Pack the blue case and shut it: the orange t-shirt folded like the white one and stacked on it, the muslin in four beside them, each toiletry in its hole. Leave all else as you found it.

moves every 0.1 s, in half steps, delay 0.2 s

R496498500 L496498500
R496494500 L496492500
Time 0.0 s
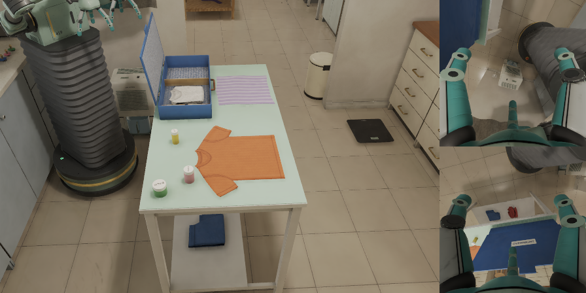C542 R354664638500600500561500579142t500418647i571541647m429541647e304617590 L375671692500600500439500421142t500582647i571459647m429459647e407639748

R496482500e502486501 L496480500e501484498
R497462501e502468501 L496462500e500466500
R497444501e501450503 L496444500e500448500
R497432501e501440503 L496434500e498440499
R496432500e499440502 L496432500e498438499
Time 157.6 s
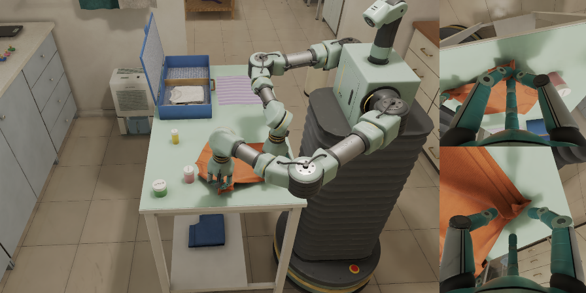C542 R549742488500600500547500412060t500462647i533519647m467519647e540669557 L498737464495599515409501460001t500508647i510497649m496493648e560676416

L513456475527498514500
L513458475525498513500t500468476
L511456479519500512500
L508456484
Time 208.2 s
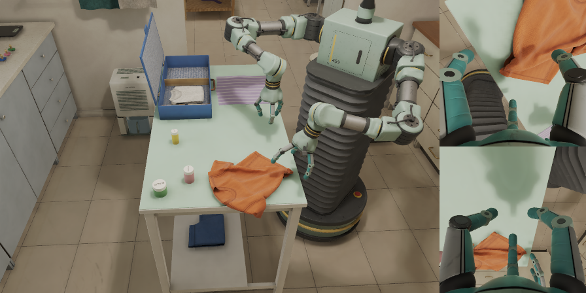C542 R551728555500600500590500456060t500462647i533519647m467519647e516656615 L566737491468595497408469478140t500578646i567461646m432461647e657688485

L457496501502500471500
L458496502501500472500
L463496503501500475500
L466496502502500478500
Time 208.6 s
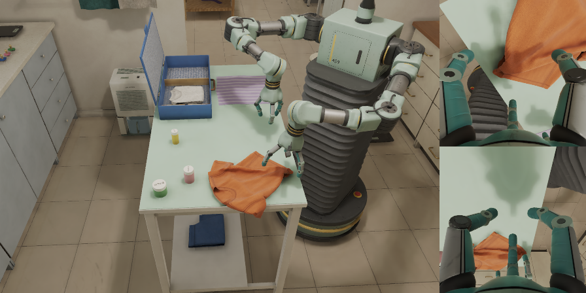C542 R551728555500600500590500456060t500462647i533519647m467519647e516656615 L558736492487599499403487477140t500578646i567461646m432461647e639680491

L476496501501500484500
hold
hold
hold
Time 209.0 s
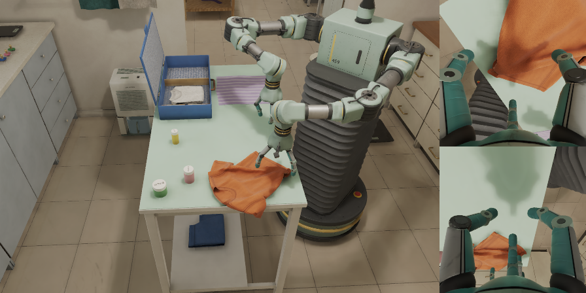C542 R551728555500600500590500456060t500462647i533519647m467519647e516656615 L553736492499600500403499477140t500578646i567461646m432461647e625675501

hold
L503496502
L503498502
L503504502
L503510502
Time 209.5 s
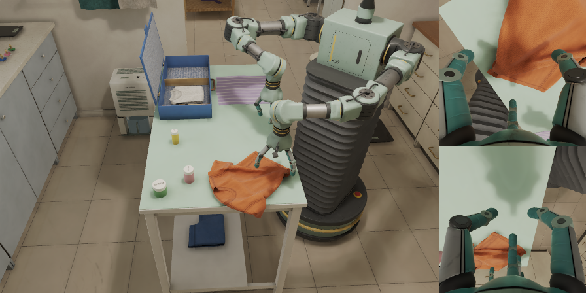C542 R551728555500600500590500456060t500462647i533519647m467519647e516656615 L553736492500600500403500477140t500578646i567461646m432461647e623674502

L503518499
L503524499
L503528499
L503532499
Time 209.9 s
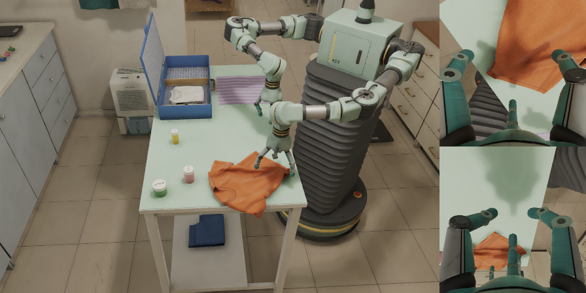C542 R551728555500600500590500456060t500462647i533519647m467519647e516656615 L553738492500600500403500477140t500578646i567461646m432461647e623675502

L503532499500500500500
L503532499
L503530499
L503528499
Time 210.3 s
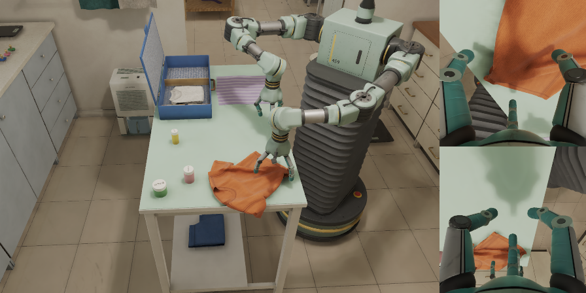C542 R551728555500600500590500456060t500462647i533519647m467519647e516656615 L552744492500600500403500477140t500578646i567461646m432461647e622678503

L503524499
L504520500
L504512500
hold
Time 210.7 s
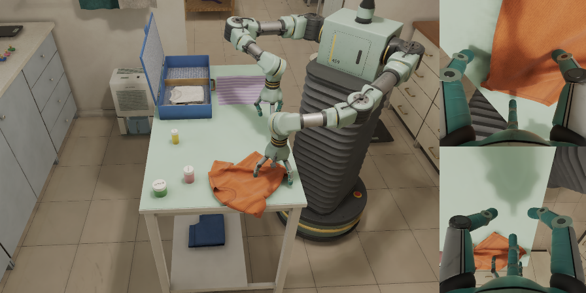C542 R551728555500600500590500456060t500462647i533519647m467519647e516656615 L552749491500600500403500477140t500578646i567461646m432461647e621681505

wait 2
Lt500495500i495503500m505503500
hold
Lt500495500i495503500
Lt500497500i495503500m504502500
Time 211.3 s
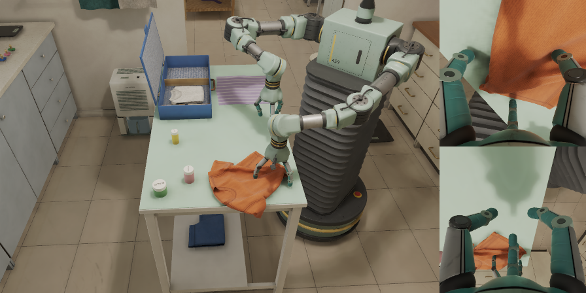C542 R551728555500600500590500456060t500462647i533519647m467519647e516656615 L552750491500600500403500477137t500576646i566462646m434462647e621682505

Li495503500m504502500
Lt500498500i495503500m504502500
Lt500497500i495503500m504503500
Lt500496500i495503500m504503500
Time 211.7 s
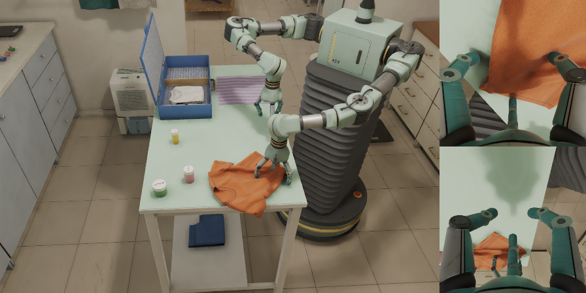C542 R551728555500600500590500456060t500462647i533519647m467519647e516656615 L552750491500600500403500477123t500571647i559466646m440465647e621682505

Lt500496500i495503500m504503500
Lt500496500i495503500m505502500
Lt500496500i495503500m505502500
Lt500496500i495503500m505502500
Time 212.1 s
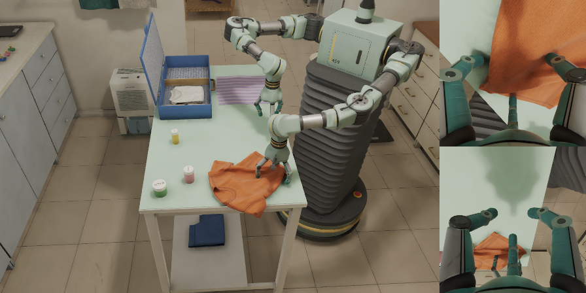C542 R551728555500600500590500456060t500462647i533519647m467519647e516656615 L552750491500600500403500477112t500567647i553470646m444468647e621682505

Lt500496500i495503500m504503500
Lt500496500i495503500m504503500
Lt500496500i495503500m504503500
Lt500496500i495503500m505503500
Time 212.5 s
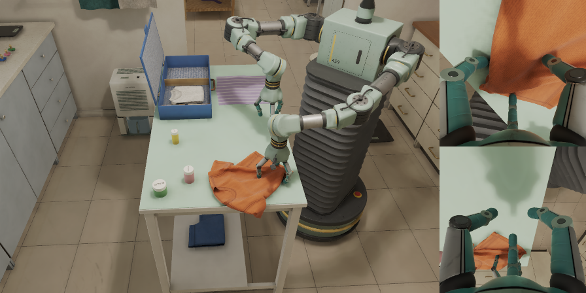C542 R551728555500600500590500456060t500462647i533519647m467519647e516656615 L552750491500600500403500477100t500562646i547473646m450471646e621682505

Lt500495500i495503500m505502500
Lt500495500i496503500m505502500
Lt500496500i496502500m504503500
Lt500496500i496502500m504503500
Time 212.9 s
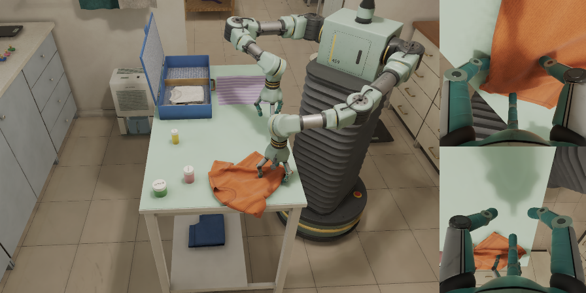C542 R551728555500600500590500456060t500462647i533519647m467519647e516656615 L552750491500600500403500477088t500556646i541476646m455474646e621682505

Lt500495500i496502500m504503500
Lt500495500i496502500m504502500
Lt500495500i496502500m504502500
Lt500495500i496502500m504502500
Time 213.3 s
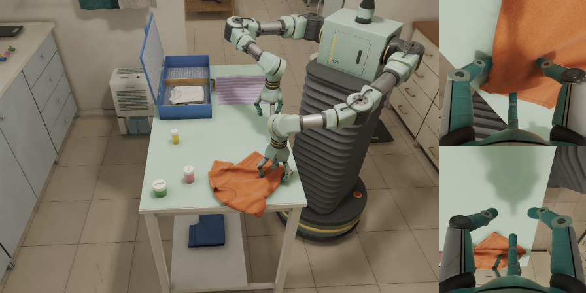C542 R551728555500600500590500456060t500462647i533519647m467519647e516656615 L552750491500600500403500477077t500551646i537479646m460477646e621682505

Lt500495500i496502500m504502500
Lt500495500i496502500m504502500
Lt500495500i496502500m504502500
Lt500495500i496502500m504503500
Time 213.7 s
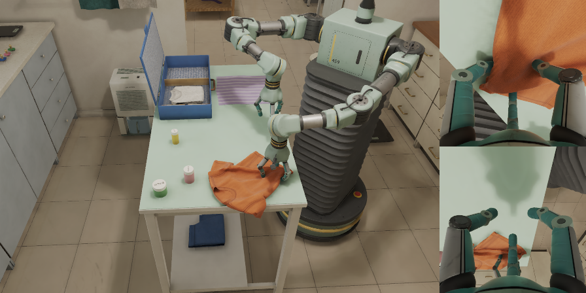C542 R551728555500600500590500456060t500462647i533519647m467519647e516656615 L552750491500600500403500477066t500545646i532481646m464479647e621682505

Lt500495500i496502500m504503500
Lt500495500i496502500m504503500
Lt500495500i496502500m504502500
Lt500495500i496503500m504502500
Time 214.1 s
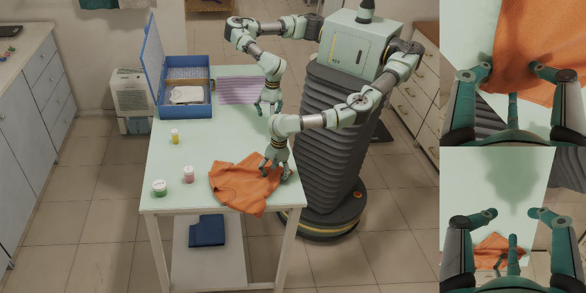C542 R551728555500600500590500456060t500462647i533519647m467519647e516656615 L552750491500600500403500477056t500539647i528484646m469482647e621682505

Lt500495500m505502500
Lt500495500i496503500m504502500
Lt500495500i496502500m504502500
Lt500495500i496502500m504503500
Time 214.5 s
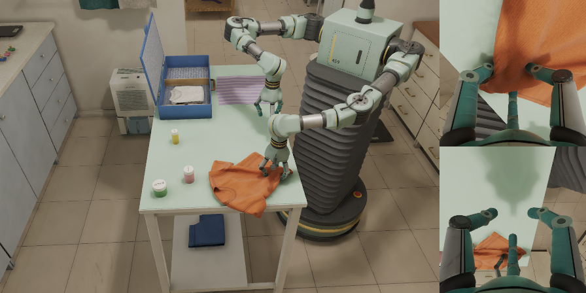C542 R551728555500600500590500456060t500462647i533519647m467519647e516656615 L552750491500600500403500477045t500532647i524486646m473485647e621682505

Lt500495500i496502500m504503500
Lt500495500i496502500m504503500
Lt500495500i496502500m505502500
Lt500495500i496503500m505502500
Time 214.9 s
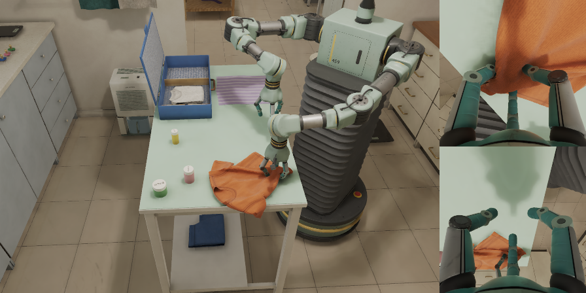C542 R551728555500600500590500456060t500462647i533519647m467519647e516656615 L552750491500600500403500477034t500527647i520489647m478488647e621682505

Lt500495500i496503500m505502500
Lt500495500i496503500m505503500
Lt500494500i495502500m505503500
Lt500494500i495502500m505503500
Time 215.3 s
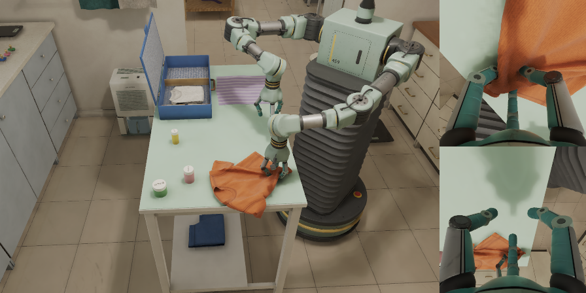C542 R551728555500600500590500456060t500462647i533519647m467519647e516656615 L552750491500600500403500477023t500521647i515491647m483490647e621682505

Lt500494500i495503500m505503500
Lt500494499i495503499m506503499
Lt500493499i494503499m506504499
Lt500493499i493504499m506504499
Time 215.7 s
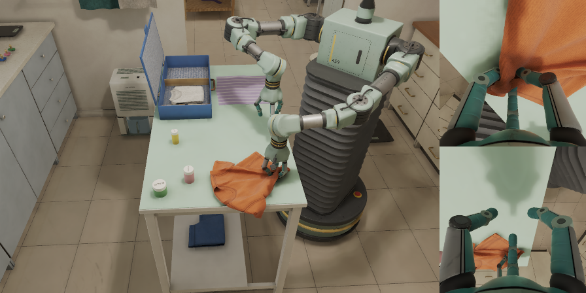C542 R551728555500600500590500456060t500462647i533519647m467519647e516656615 L552750491500600500403500477012t500515647i511494647m488493647e621682505

Lt500495499i497501499m507504499
Lt500495498i494503497m506503497
Lt500491496i488506494m511506494
Lt500488494i485508491m515508491
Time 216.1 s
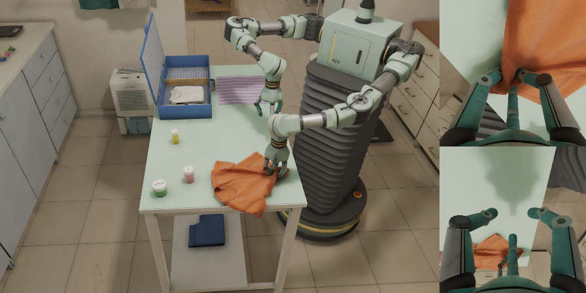C542 R551728555500600500590500456060t500462647i533519647m467519647e516656615 L552750491500600500403500477008t500512648i510494649m490494649e621682505

Li485508492m514508492
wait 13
L509494501
L513492501
L516488501
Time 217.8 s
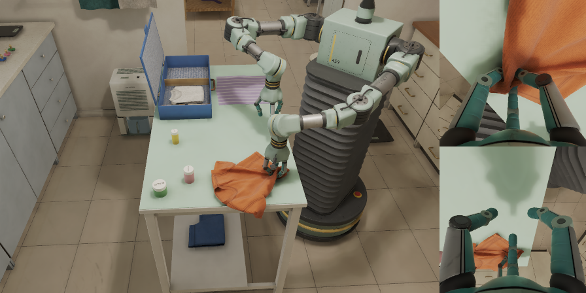C542 R551728555500600500590500456060t500462647i533519647m467519647e516656615 L552750491500600500403500477006t500511648i509495648m490495648e621682505

L518488502
L517486503
L518486502
hold
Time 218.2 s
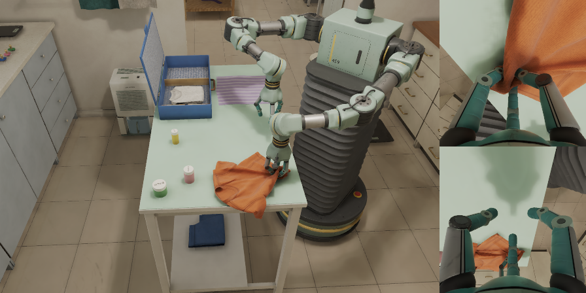C542 R551728555500600500590500456060t500462647i533519647m467519647e516656615 L554749491500600500403500477006t500511648i509495648m490495648e623682503

hold
hold
hold
hold
hold
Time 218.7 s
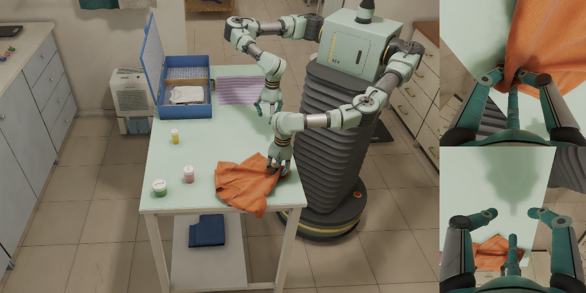C542 R551728555500600500590500456060t500462647i533519647m467519647e516656615 L555748491500600500403500478005t500511648i510496648m491496648e625681501

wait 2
L509494501t500482490i476512484m522512485
L511494502t500472482i466518471m533518472
L513492501t500467477i460521462m538521463
L515492502t500467476m538521463
L516490501
L516490501
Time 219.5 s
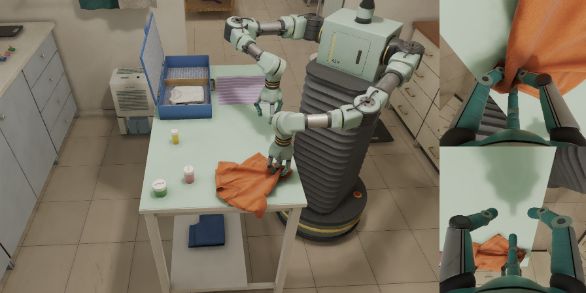C542 R551728555500600500590500456060t500462647i533519647m467519647e516656615 L556748491500600500403500478004t500510648i510497648m492496647e626681501

L518490502i460520462
L518490502
hold
hold
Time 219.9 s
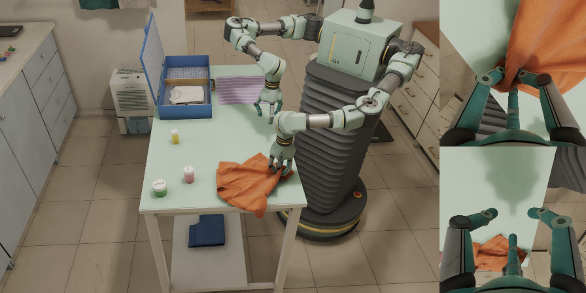C542 R550728555500600500590500456060t500462647i533519647m467519647e516656615 L557747491500600500402499478004t500511648i510497648m492497647e628681499

hold
hold
L512488503
L513484501
L513480501
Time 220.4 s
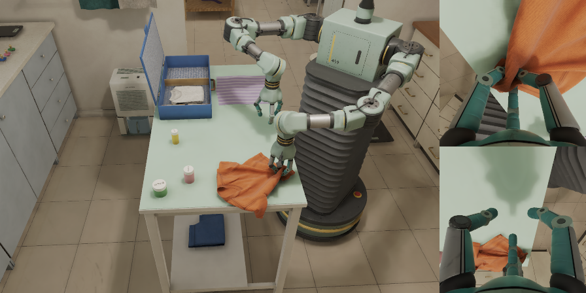C542 R550728555500600500590500456060t500462647i533519647m467519647e515656615 L557747491499600500402499478004t500511648i510498648m492497647e629681499

L513478501
hold
hold
L514486504
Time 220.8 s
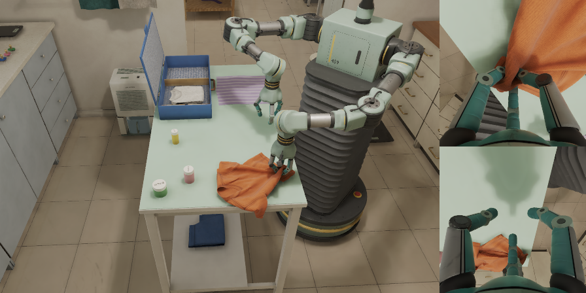C542 R550728555500600500590499456060t500462647i533519647m467519647e516656615 L557746490499600500402499478004t500511648i510498648m493497647e629680498

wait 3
L512482503
L515478502
L515474502
L515472502
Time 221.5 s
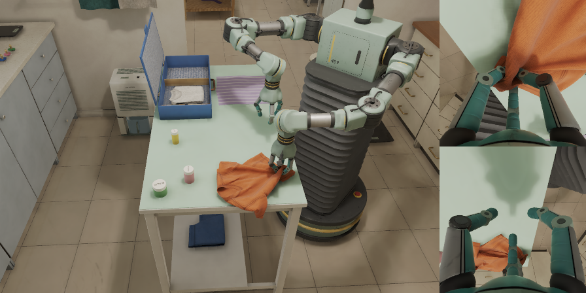C542 R550728555500600500590500456060t500462647i533519647m467519647e516656615 L557745491499600500402499478004t500512648i511499648m493498647e629680498

Lm536519464
hold
hold
Li458517461
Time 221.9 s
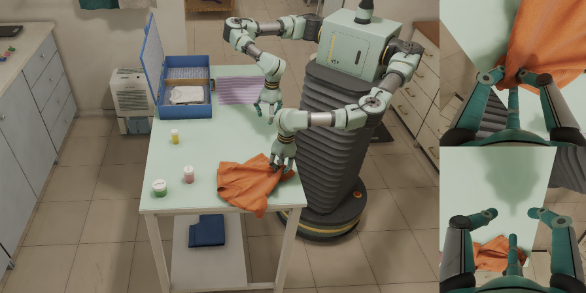C542 R550728555500600500590499456060t500462647i533519647m467519647e516656615 L557744491499600500402499478004t500512648i512500648m494498647e629679497

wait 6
L514478504
L514474504
L515468502
L515468502
L514470504
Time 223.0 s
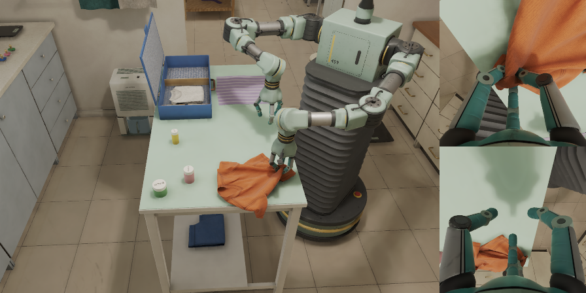C542 R550728555500600500590499456060t500462647i533519647m467519647e516656615 L558743491499600500402499478004t500512648i512500648m495498646e630678497

Lm532519466
hold
hold
Lm528519469
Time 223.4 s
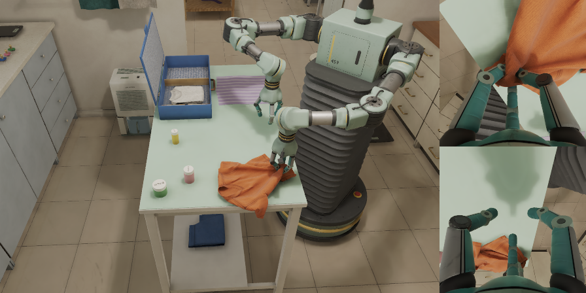C542 R550728555500600500590500456060t500462647i533519647m467519647e516656615 L558742491500600500402500478003t500511648i514503649m498498645e630678497

Lt500471479i454510461m524521472
Lt500478483i459503468m515521480
Lt500481485i462500471m512522482
Lt500482486i462500471m511523482
